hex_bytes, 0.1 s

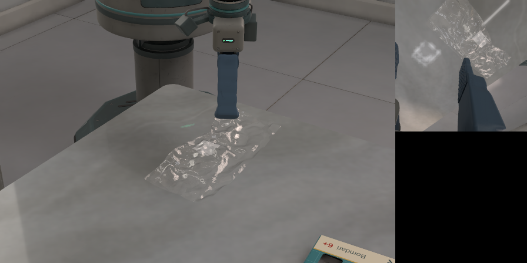R 50 505 992, 1 100 9, 5 -9 99, 90. Camera 1127, 0 51 86, 100 0 0

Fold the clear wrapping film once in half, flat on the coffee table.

done
